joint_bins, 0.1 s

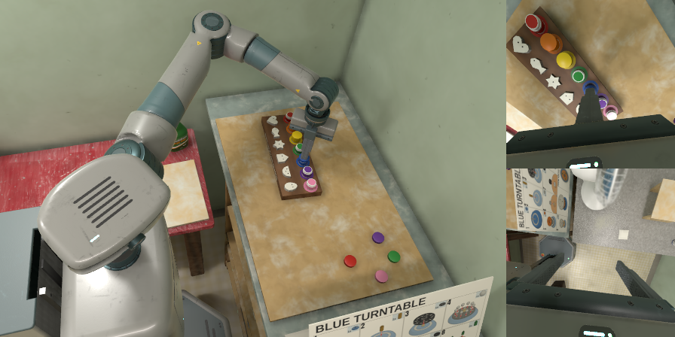R joints 14 134 11 97 138 -107 13, 344 -495 1341, 0 0 -100, 0 -100 0, 128. L joints 112 58 -117 106 -81 79 101, 570 375 938, -1 0 -100, 83 -56 0, 0. Torso joints 667. Base. Camera 167 -302 1888, 19 56 -81, 97 -24 6

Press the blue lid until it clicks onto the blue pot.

127 128 128 128 128 128 128 255 126 128 128 128 127 126 128 0 128 128 128 128
